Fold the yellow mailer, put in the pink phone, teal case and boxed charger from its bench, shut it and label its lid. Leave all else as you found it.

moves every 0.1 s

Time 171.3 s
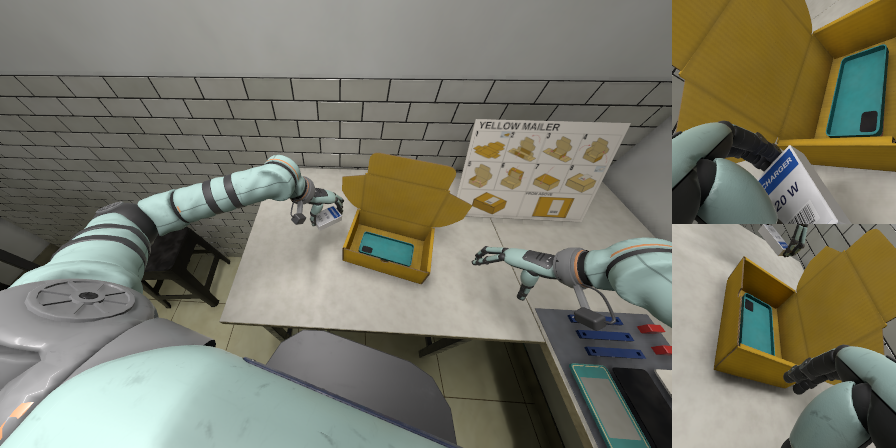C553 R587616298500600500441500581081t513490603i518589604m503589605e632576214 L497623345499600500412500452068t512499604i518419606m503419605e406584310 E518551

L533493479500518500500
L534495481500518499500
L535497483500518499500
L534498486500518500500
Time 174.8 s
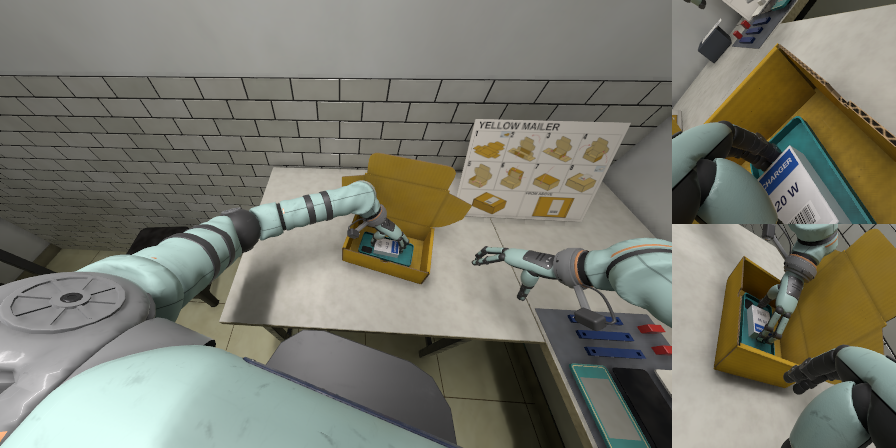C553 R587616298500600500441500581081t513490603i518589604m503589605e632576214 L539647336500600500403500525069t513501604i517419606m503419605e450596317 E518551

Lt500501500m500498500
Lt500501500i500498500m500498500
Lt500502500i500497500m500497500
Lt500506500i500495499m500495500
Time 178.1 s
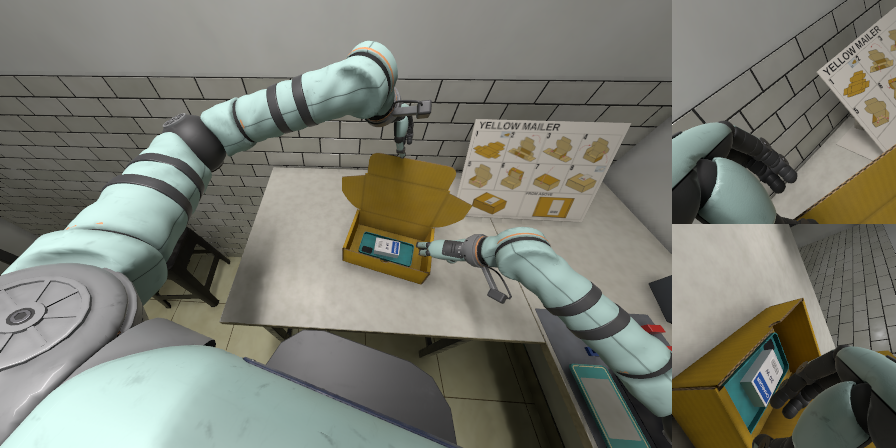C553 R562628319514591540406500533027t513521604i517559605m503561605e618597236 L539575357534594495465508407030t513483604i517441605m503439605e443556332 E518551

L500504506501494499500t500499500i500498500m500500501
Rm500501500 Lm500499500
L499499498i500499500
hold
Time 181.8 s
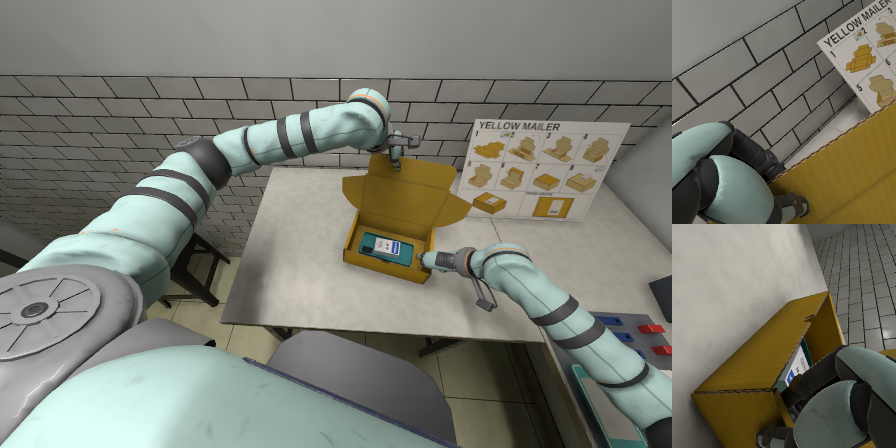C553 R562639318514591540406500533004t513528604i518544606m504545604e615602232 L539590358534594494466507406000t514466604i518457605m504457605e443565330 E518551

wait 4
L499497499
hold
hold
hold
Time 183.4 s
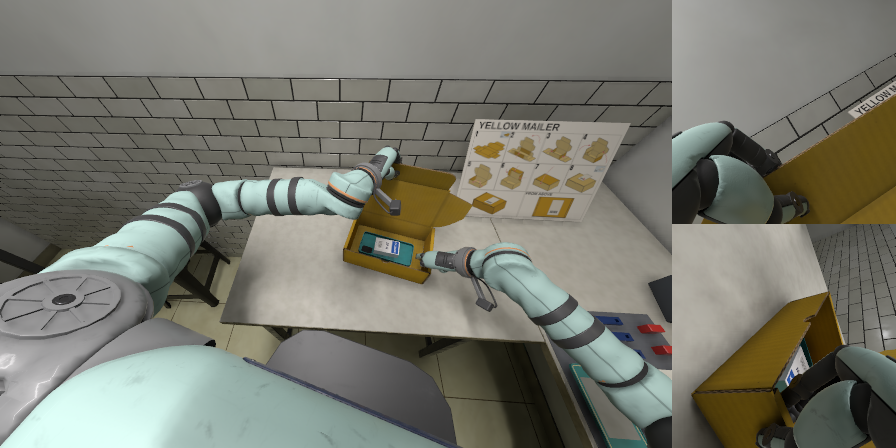C553 R562639318514591540406500533004t513528604i518544606m504545605e615602233 L538590355554570548475567430000t514466604i518456605m501458604e434585322 E518551

L497509494526499491500e495524485
L498511496526499491500e498524485
L498515497526500491500e501522486
L498518498526500491500e505520487
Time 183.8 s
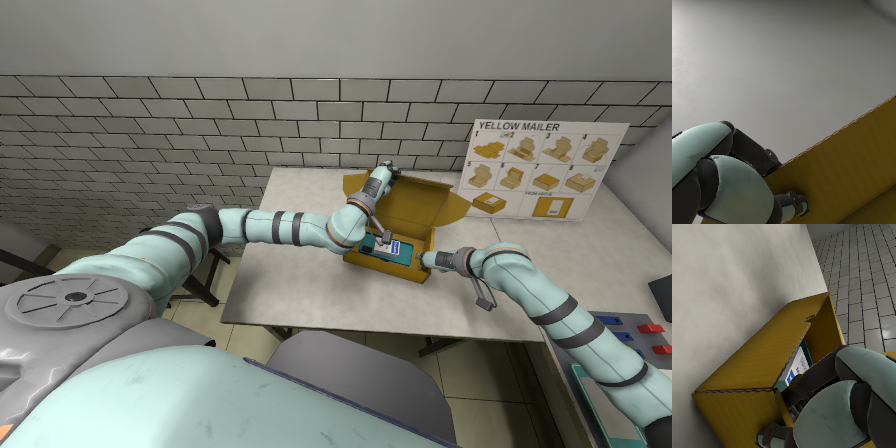C553 R562639319514591540406500533004t513528604i518544606m504545605e615602233 L537593353561538569487591461000t514465604i518456606m501457605e433595316 E518551

L500521500524500492500e510517489
L501523503519500494500t501470482i497526485m503513492
L500517503511500497500
hold
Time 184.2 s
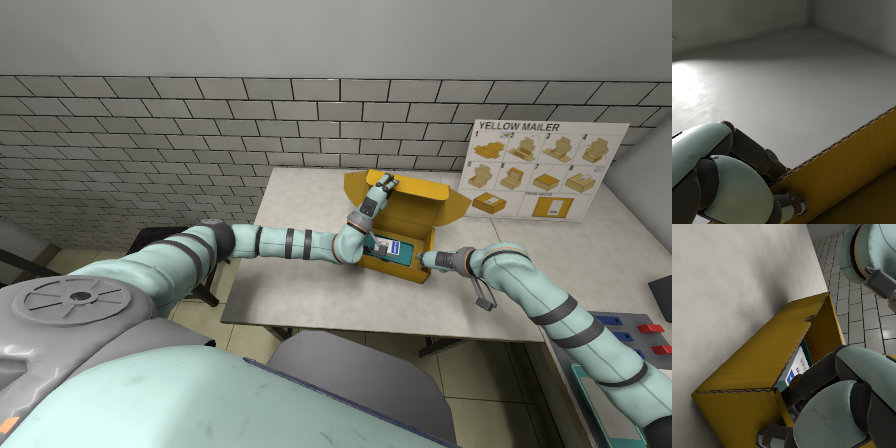C553 R562639319514591540406500533004t513528604i518544606m504545605e615602233 L537600353564511576496599489000t513465604i518456606m504456605e437600313 E518551

L500503501
hold
Lm500513493
Rt505525489i498482491m500493497 L500500501498500501500t501477488i498518491m500509495
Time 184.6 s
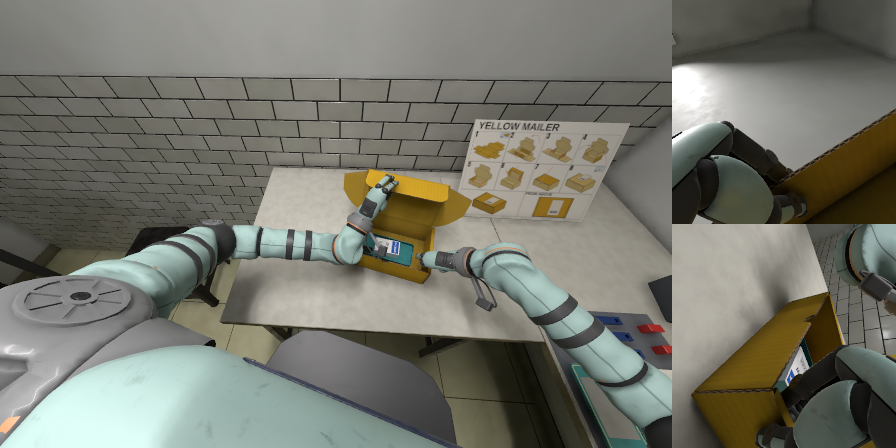C553 R562639319514591540406500533004t513528604i518544606m504545605e615602233 L537600353564511576497599489000t513465604i518457605m504456605e437601313 E518551

R500498499t501508498i499494498m500498499 L499495499491499503500t500493498i499505498m500503499
Rt500499500i500501500m500501500 L499490498485499505500t500501500i500499500m501500500
Rt500499500i500501500m500501500 L498487497483500506500t500501500i500499500m500499500
Rt500498499i500501499m500502499 L498487496482500506500t500501500i500498500m500498500e492490506
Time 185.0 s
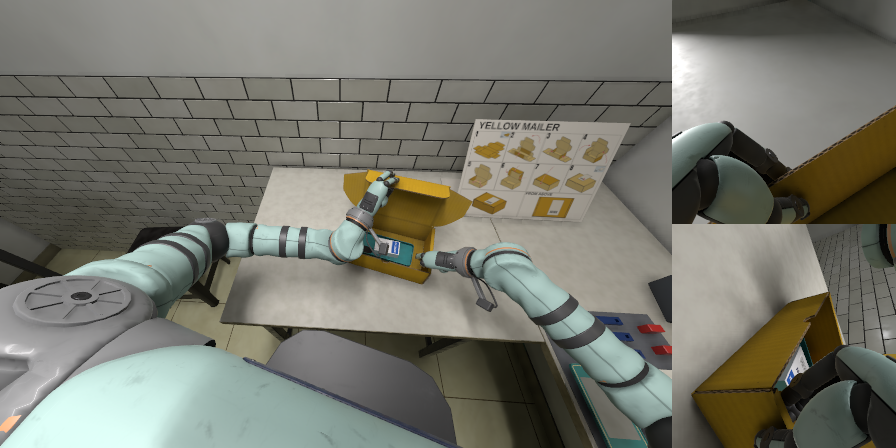C553 R562639318514591540406500533008t513526604i518546606m504547605e615602233 L537597352562528573491595471001t513468604i518454606m505454606e433599313 E518551

R500498500t500498499i500502499m500502499 L499487496483500507500t500502499i500498499m500498499
Rt500495500i500508500m500507500 L499488496483500507500t500506499i500493499m500494499
Rt500491501i500516499m500512501 L498488496483500506500t500512500i500487499m500489500
R499498499t500491501m499512501 L498487495483500505500t500513501i500486500m499487501e501489508
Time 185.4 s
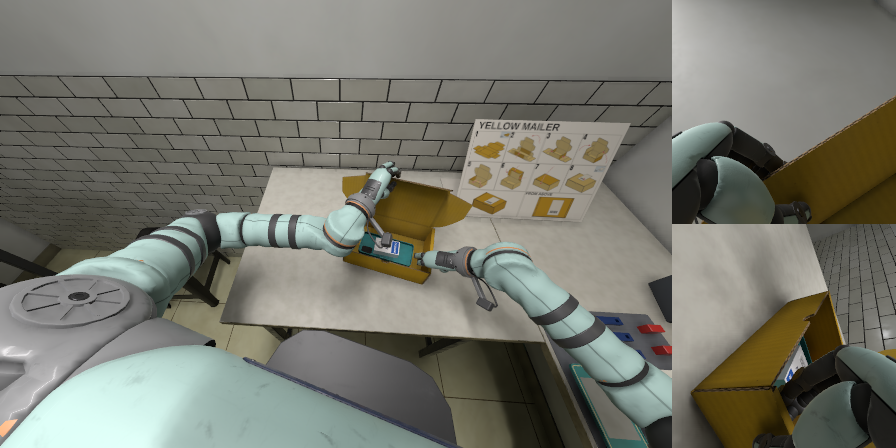C553 R562639318514591540406500533020t513521604i518554606m504553605e615602233 L536593350558552563482583448013t513473603i518447605m505448605e432595315 E518551

Rt500495500i500508499 L497483491485500505500t500510501
R499494499i500502500 L495481485487500505500i500496500m499495500
R499482499 L492478479489500504500i500499500
R500470499e507490506 L488476480490502504500e501492506
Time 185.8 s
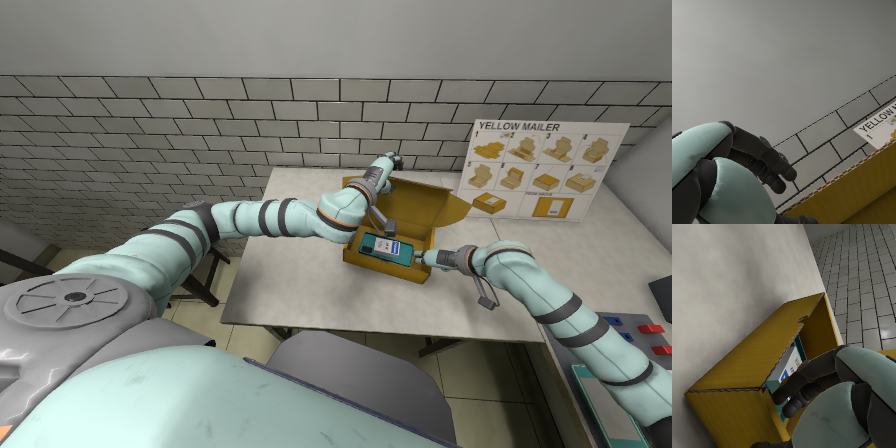C553 R562636319514591540406500533032t513517604i518562605m503561605e616600234 L534586344554568550476569432031t513482604i518438605m503439605e433592318 E518551

R500466499 L479480493485506510500e483472513
R504467499499499500500 L469485506480511515500
R523475496495494498500 L464487512478513517500
R541483494492488496500 L464489512478515517500
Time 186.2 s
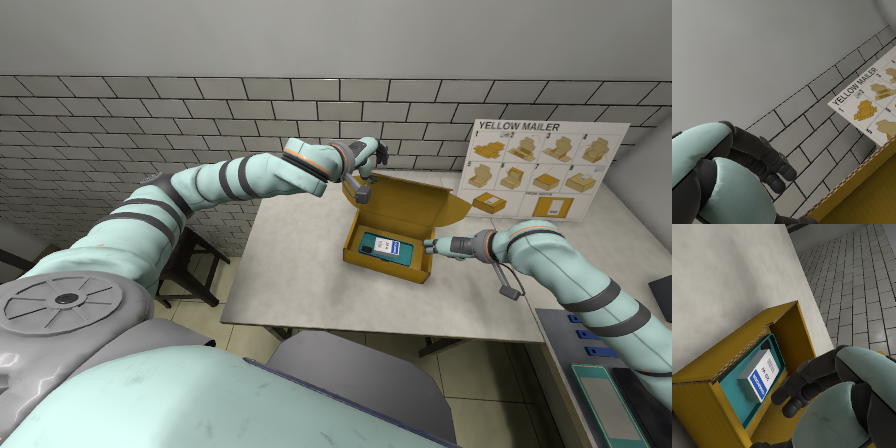C553 R567623318514592538404502529032t513517604i518562605m503561605e622591236 L522580344543587523455543422032t513483604i518438605m503438605e421575323 E518551

R549485496493483496500e518469498 L468492511483519516500
R546487499495481498500e511478500 L472496510490522514500
R534491506500479501500e503490507 L478500509495523510500
R522494514504477504500 L481503508498524508500
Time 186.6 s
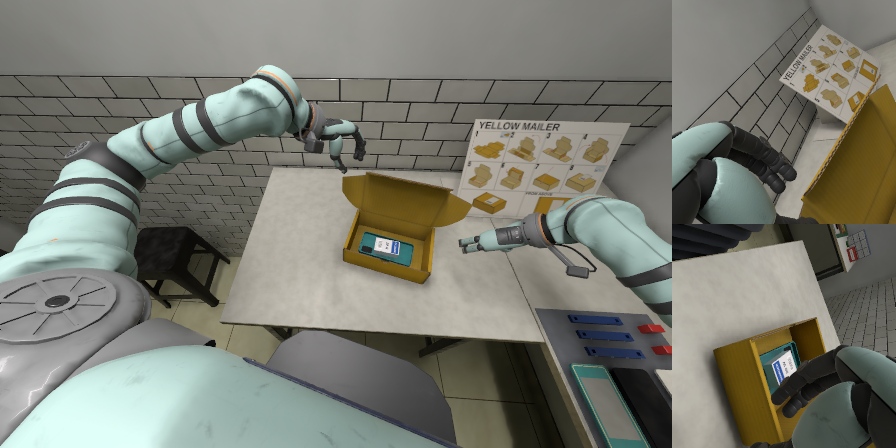C553 R585618318506593535400506501032t513517604i518562605m503561605e627581236 L509578348526596496425518436032t513483604i518438605m503438605e409560321 E518551

R515497520507475506500 L482507508502526507500
R512498524509473507500 L483509508504528506500e502510499
R511499525510472508500 L484510508505530506500
R511500525510472508500 L485510508506531505500
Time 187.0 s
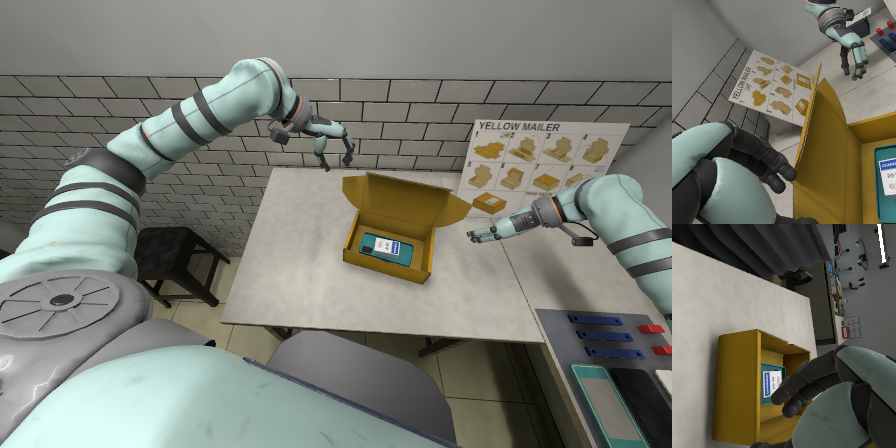C553 R591617328479587544408497461032t513517604i518562605m503561605e622583249 L501583352514599492404512473032t513483604i518438605m503438605e409563320 E518551

R512500525510471507500 L485511507506530505500
R511499523509474506500 L486511507506530504500
R505499513506485503500 L488511507507529502500
R500499503502496500500 L490512508508528500500
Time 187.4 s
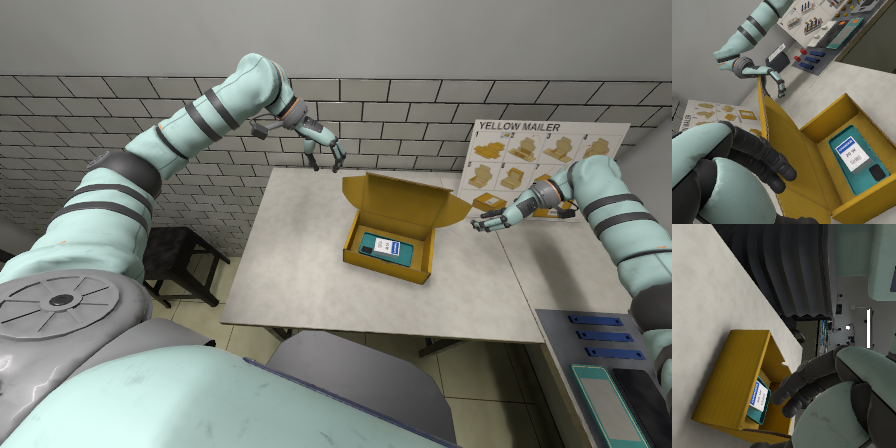C553 R594617337455578542428496431032t513517604i518562605m503561605e611577267 L495588355507600497402507519032t513483604i518438605m503438605e414566321 E518551

L493514508509528498500
L496515508509529496500
L498517510509529494500
L500519512509528491500
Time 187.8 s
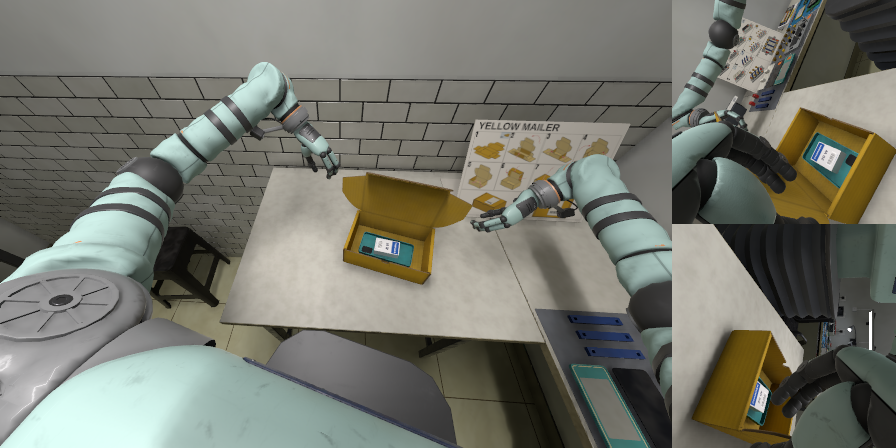C553 R594617338455579543428496431032t513517604i518562605m503561605e611577267 L493596361515599506420508560032t513483604i518438605m503438605e421571324 E518551

L502520513509527489500
L503520513510527488500
L503519512510527488500
L503519512509527488500
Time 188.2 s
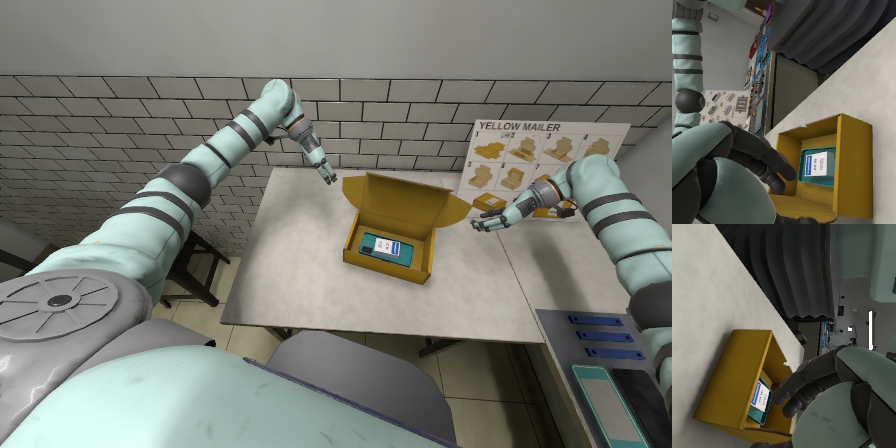C553 R594617337456579542428496431032t513517604i518562605m503561605e611577267 L495605367536593508454510588032t513483604i518438605m503438605e432575325 E518551

L504519513509527488500
R500498498 L503518512509524489500
L502510506506514494500
hold
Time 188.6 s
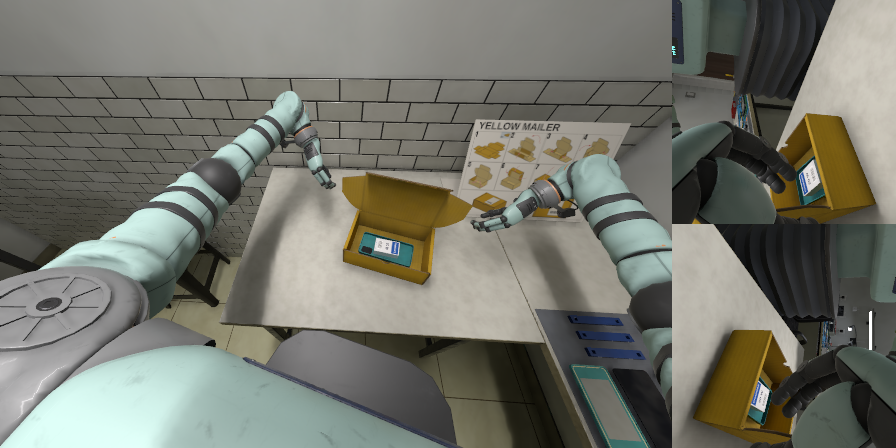C553 R594617337455579542428496431032t513517604i518562605m503561605e611577267 L497613372552585503487505599032t513483604i518438605m503438605e445574328 E518551

hold
hold
hold
L499498499500500500500
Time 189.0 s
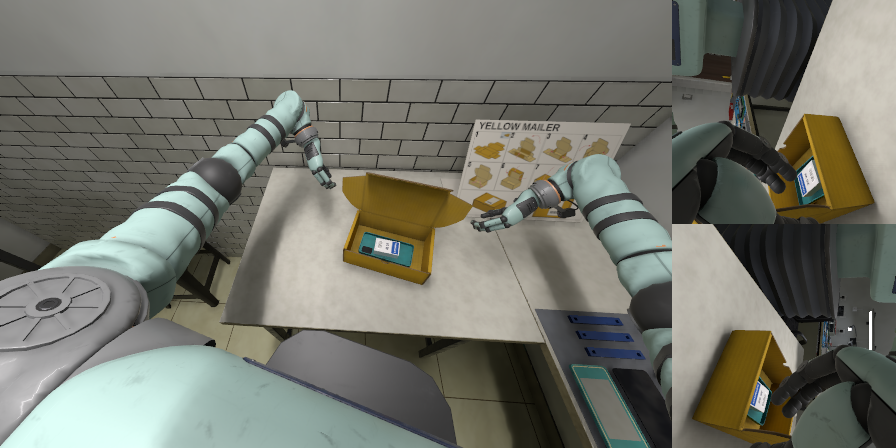C553 R594617337456579542428496431032t513517604i518562605m503561605e612577267 L497612372552586504487504599032t513483604i518438605m503438605e445574328 E518551

L500499499
hold
hold
hold
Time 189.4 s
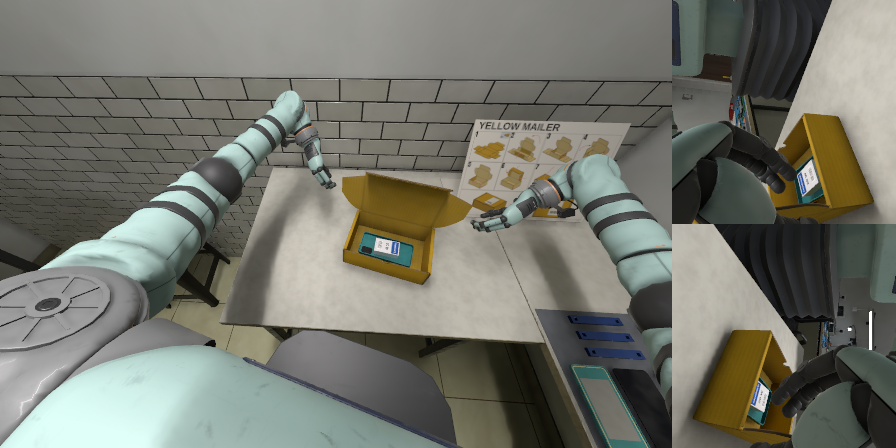C553 R594617337455579542428496431032t513517604i518562605m503561605e611577267 L497613372552586503487504599032t513483604i518438605m503438605e445574328 E518551

R486498503 L509498495
R472498509500499500500 L518498491500499500500
R469499511 L521498491
R470498510500499500500 L521498491
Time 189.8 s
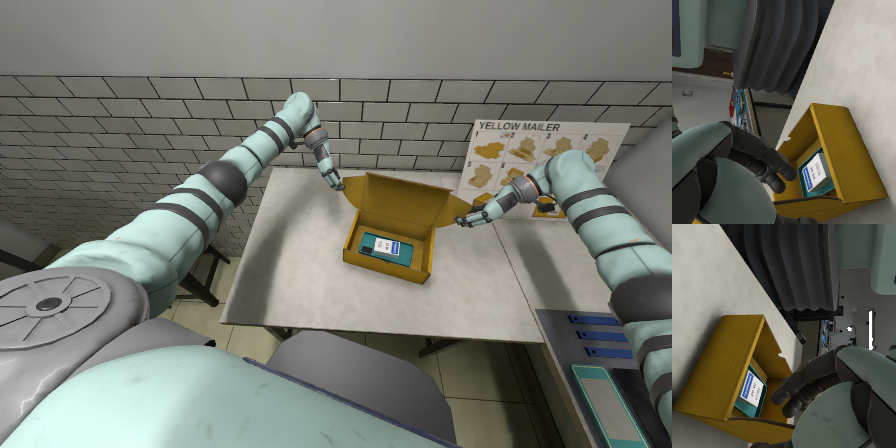C553 R583617342455579542428496430032t513517604i518562605m503561605e608578270 L505613369551586504486504599032t513483604i518438605m503438605e447575327 E518551

R481498505 L522498491
L520498491500499500500
L512498494
hold
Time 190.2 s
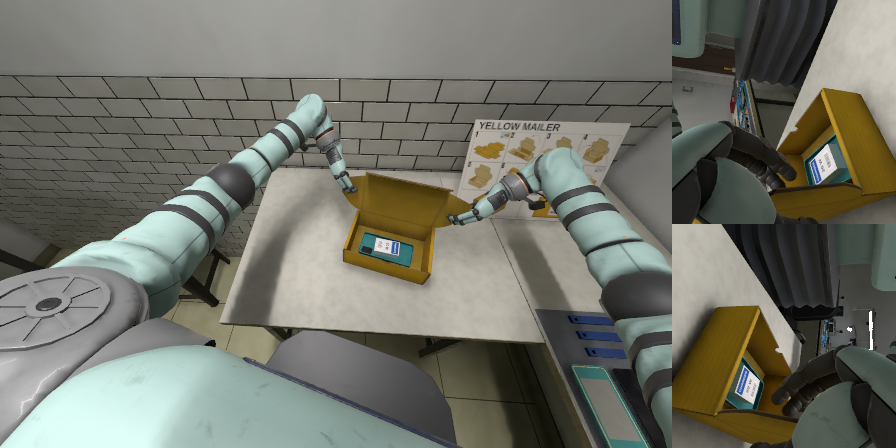C553 R580617343455579542429496430032t513517604i518562605m503561605e606579271 L511612367551586504485504599032t513483604i518438605m503438605e451576327 E518551

L500498498
hold
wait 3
R499498498
hold
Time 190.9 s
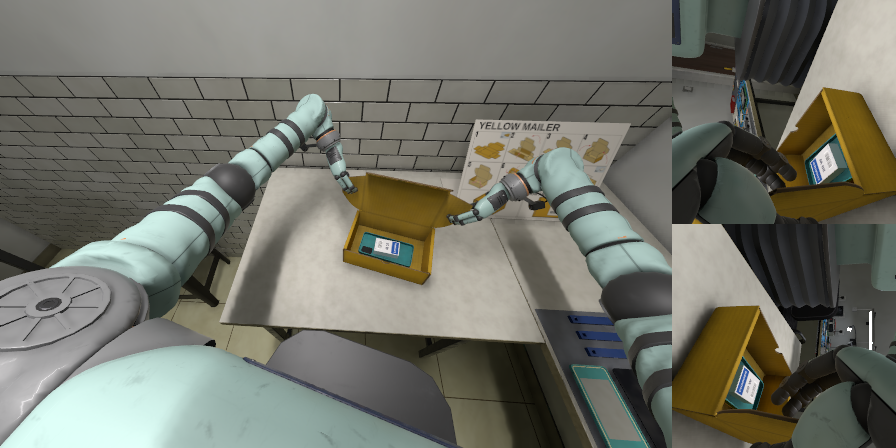C553 R580617342455579542429496430032t513517604i518562605m503561605e606579271 L511612367551586504485504599032t513483604i518438605m503438605e451576327 E518551

hold
Rt500502500i500498500m500497500 Lt500497500i500502500m500503500
Rt500504500i500496500m500495500 Lt500494500i500504500m500505500
Rt500504500i500496500m500495500 Li500504500m500505500
Rt500504500i500496500m500495499 Lt500495500i500504500m500505500
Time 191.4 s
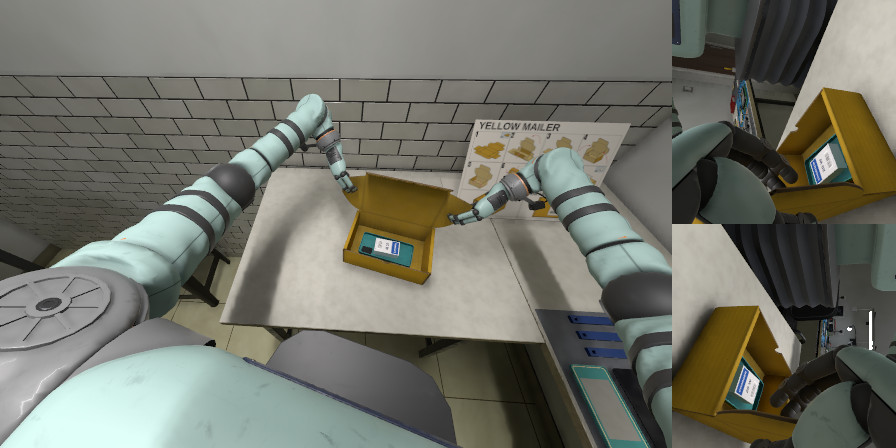C553 R580617342455579542429496430026t513520604i518558605m503557605e606579271 L511612367551586504485504599024t513478604i518442605m503443605e451576327 E518551

Rt500503500i500496500m500495499 Lt500496500i500504500m500505500
Rt500503500i500496500m500495500 Lt500496500i500504500m500505500
Rt500503500i500496500m500496500 Lt500496500i500504500m500505500
Rt500504500i500496500m500496500 Lt500496500i500504500m500503500
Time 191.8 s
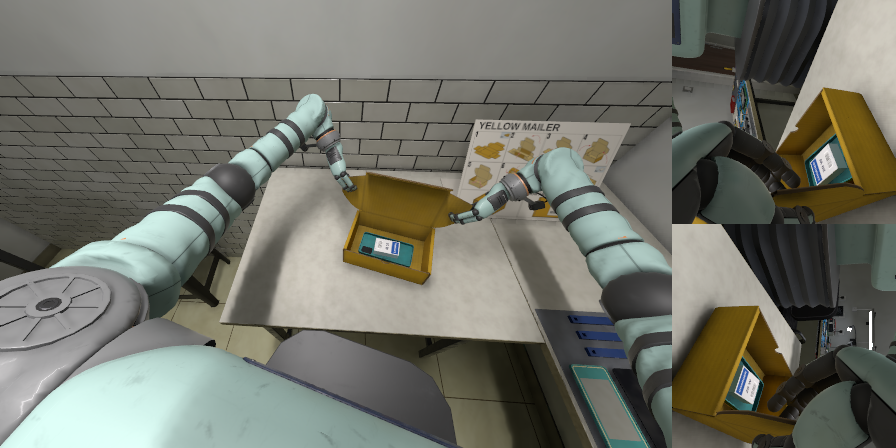C553 R580617342455579542429496430017t513523604i518554605m503551605e606579271 L511612367551586504485504599014t513474605i518446605m503448606e451576327 E518551

Ri500496500m500495500 Lt500496500i500504500m500499500
Rt500504500i500496500 Lt500496500i500504500
Rt500504500i500496500m500501500 Lt500496500i500504500m500499500
Rt500504500i500496500m500501500 Lt500495500i500505500
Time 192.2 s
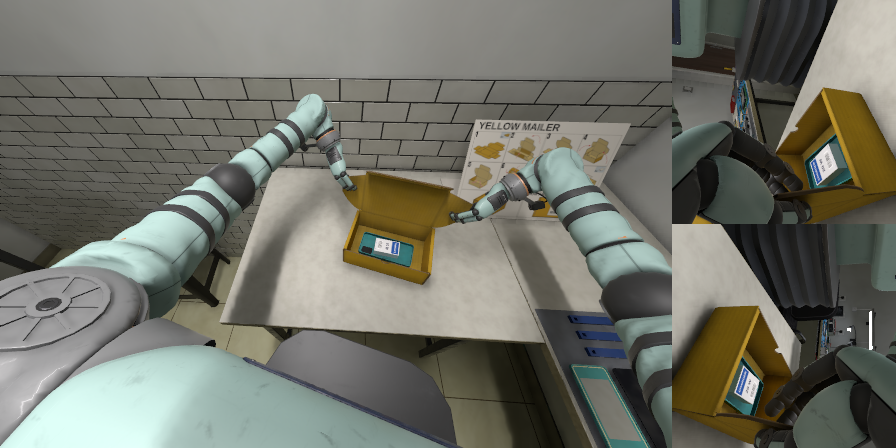C553 R580617342455579542429496430009t513527604i518549605m503548605e606579271 L511612367551586504485504599008t513469605i518451605m503447606e451576327 E518551

Rt500504500i500495500 Lt500495500i500505500
Rt500504500i500495500 Li500505500
Rt500499500i500495500 Lt500498499i500503500m500502499
Rt501512496i499493497m500495498 Lt501485494i499508496m500506498
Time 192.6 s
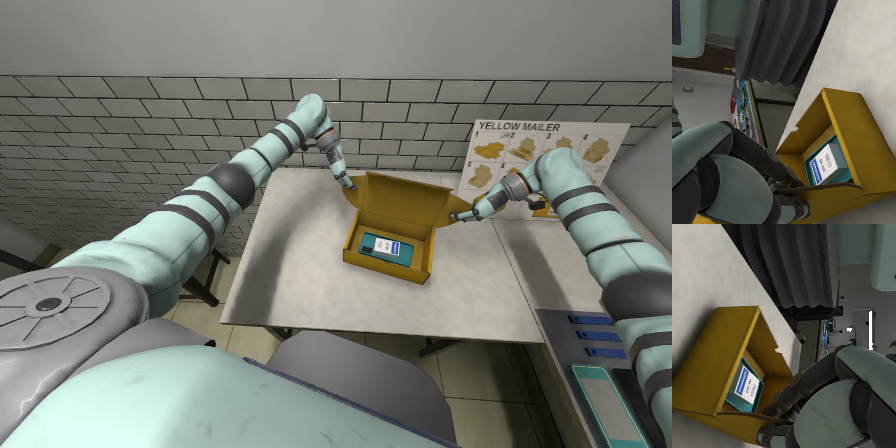C553 R580617342455579542429496430005t513530605i518544606m503550605e606579271 L511612367551586504485504599004t513467605i518455606m503447606e451576327 E518551

Rt503525488i498485491m500490495 Lt503472486i498517491m500510496
Rt505533481i498481487m501487494 Lt505465478i498522486m501512494
Rm501488494 Lt506467479i498521487m501512494
R500498498i498481489m501487494
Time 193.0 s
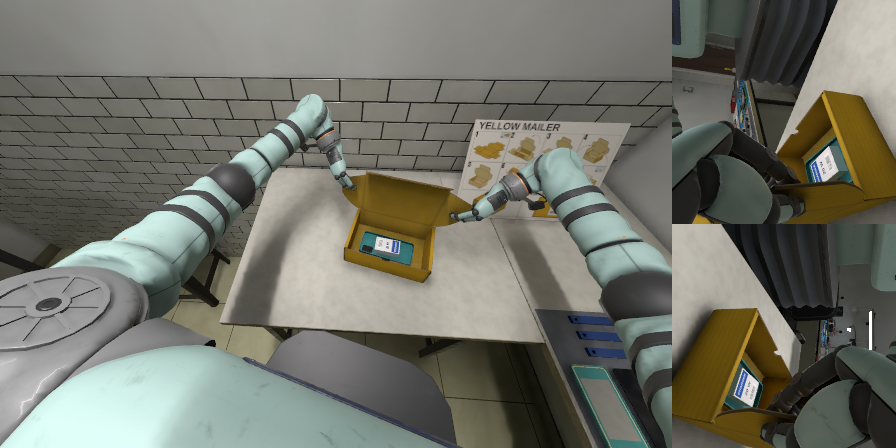C553 R580617342455579541429496430000t512534603i518542604m504548605e606579271 L512613367551586504485504599000t512464604i518456605m504449605e451576327 E518551

Li498521488
Lt507468480
Ri498480488
R499498498500502500500 L499498498500499500500
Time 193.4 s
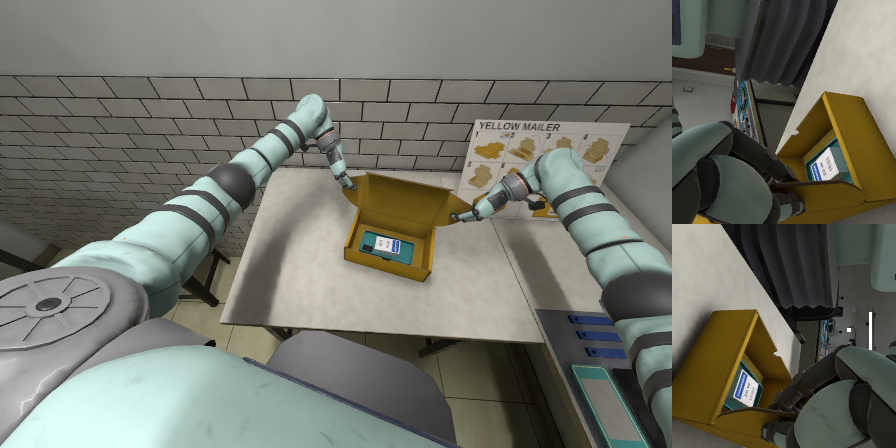C553 R580617342455579542429496430000t512534603i518542604m505547605e606579271 L512613367551586504485504599000t512463604i518456605m504449605e451576327 E518551

R498498495500508500500 L499498495500492500500
R496498493500514499500 L498498492500486501500
R495497491500517499500 L498498490501483501500
R494497491500518499500 L499497490501482500500
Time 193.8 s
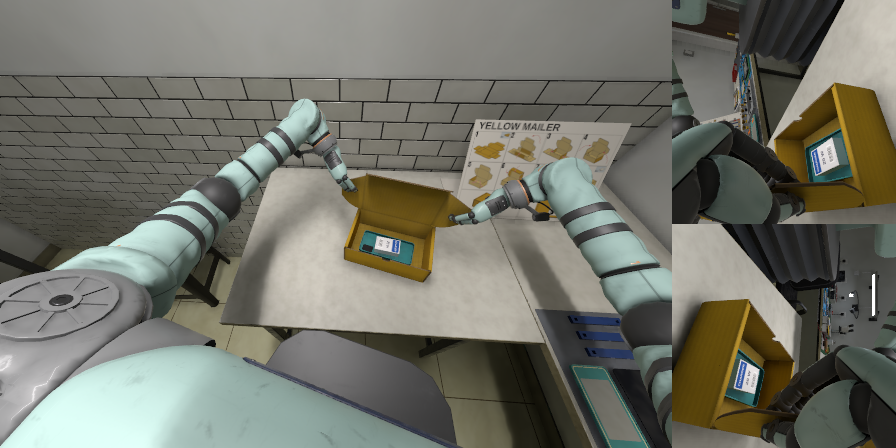C553 R579617340465580550416497447000t512534603i518542604m505547605e612584262 L511612364548586515465503594000t512464604i518456605m504449605e442582324 E518551

R494497492500518500500 L500497491500482500500
R494498493500518500500 L500498492500483500500
R494499494499518499500 L501499492500483501500
R493499494499517499500 L502498491500482501500
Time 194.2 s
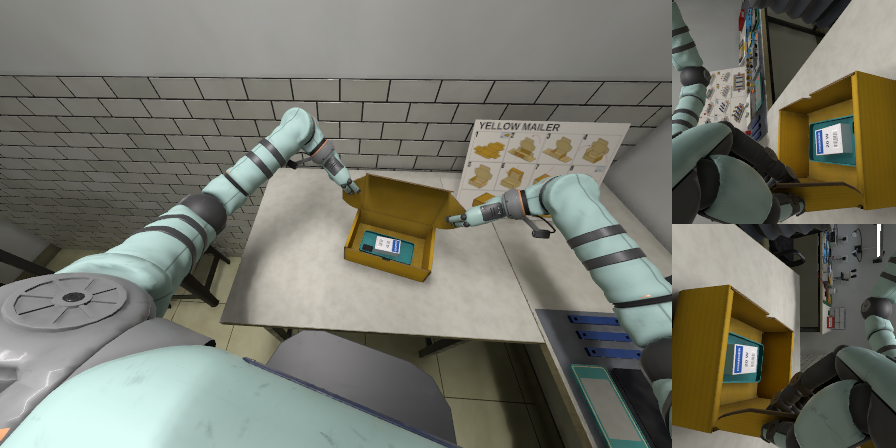C553 R577617338481580556404497471000t512534603i518542604m505547605e616589252 L511612361542587527442503581000t512464604i518456605m504449605e434589320 E518551

R492498494500517499500t507530483i498481489m499487493 L502498491500482501500
R492497494500518499500 L502498491500483501500
R492498495500517499500 L503498492500484500500
R491499496500516500500 L504498492501484500500t508468480i498522487e496511492
